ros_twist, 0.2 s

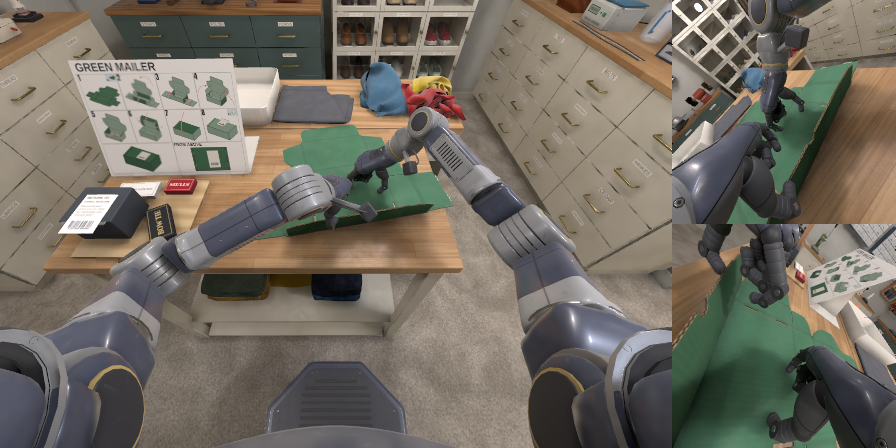R 611 -87 13, 1 0 -100, 19 98 1, 43, tips 15 9 119, 13 89 121, 6 44 75, -10 40 66, -21 39 60. L 482 -8 68, 10 -4 -99, -93 36 -11, 29, tips 16 -16 107, 16 -77 108, 6 -43 74, -10 -40 66, -21 -39 60. Base. Head 0 54. Camera 101 0 542, 59 0 -81, 0 -100 0

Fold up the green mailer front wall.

right_twist: {linear: {x: 0.004, y: 0.000, z: -0.001}, angular: {x: 0.00, y: 0.00, z: 0.00}}
right_gripper: {position: 0.040}
right_thumb: {thumb_x: 0.000, thumb_y: 0.000, thumb_z: 0.000}
right_index: {index_x: 0.000, index_y: 0.000, index_z: 0.000}
right_middle: {middle_x: 0.000, middle_y: 0.000, middle_z: 0.000}
right_ring: {ring_x: 0.000, ring_y: 0.000, ring_z: 0.000}
right_little: {little_x: 0.000, little_y: 0.000, little_z: 0.000}
left_twist: {linear: {x: 0.115, y: 0.025, z: -0.051}, angular: {x: 0.00, y: 0.00, z: 0.00}}
left_gripper: {position: 0.026}
left_thumb: {thumb_x: 0.000, thumb_y: 0.000, thumb_z: 0.000}
left_index: {index_x: 0.000, index_y: 0.000, index_z: 0.000}
left_middle: {middle_x: 0.000, middle_y: 0.000, middle_z: 0.000}
left_ring: {ring_x: 0.000, ring_y: 0.000, ring_z: 0.000}
left_little: {little_x: 0.000, little_y: 0.000, little_z: 0.000}
cmd_vel: {linear: {x: 0.000, y: 0.000}, angular: {z: 0.00}}
head: {pan: 0.00, tilt: 0.00}
